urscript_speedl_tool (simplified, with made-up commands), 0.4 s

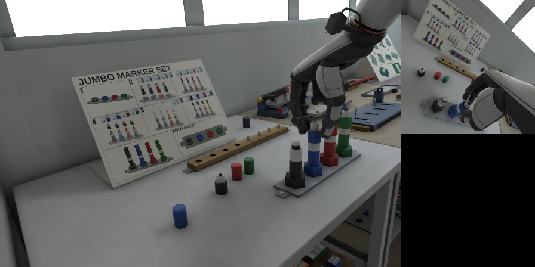R 229 197 559, 2 100 0, -42 1 91, 29, tips 21 41 177, 33 91 178, 9 92 178, -14 57 94, -30 56 84. Base. Camera 1167, -3 32 95, 100 10 0

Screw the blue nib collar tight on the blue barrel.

speedl(in_tool([-0.003, -0.001, -0.001, -0.02, -0.01, -0.85]), a=5)
rq_move(200)
set_thumb([0.000, 0.000, 0.000])
set_index([0.000, 0.000, 0.000])
set_middle([0.000, 0.000, 0.000])
set_ring([0.000, 0.000, 0.000])
set_little([0.000, 0.000, 0.000])
set_base([0.000, 0.000, 0.000])
